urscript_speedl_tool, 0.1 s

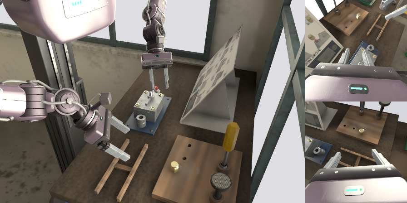R -80 526 511, 68 73 6, 9 0 -100, 98. L 26 508 781, 11 69 -71, -99 0 -15, 41. Base. Camera 1463, 0 60 80, 100 0 0

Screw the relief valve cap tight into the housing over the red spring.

speedl(in_tool([0.000, 0.000, 0.000, 0.00, 0.00, 0.00]), a=5) # right
rq_move(27) # right
speedl(in_tool([0.171, 0.019, 0.165, 0.25, 0.18, -0.19]), a=5) # left
rq_move(161) # left
set_base([0.000, 0.000, 0.00])
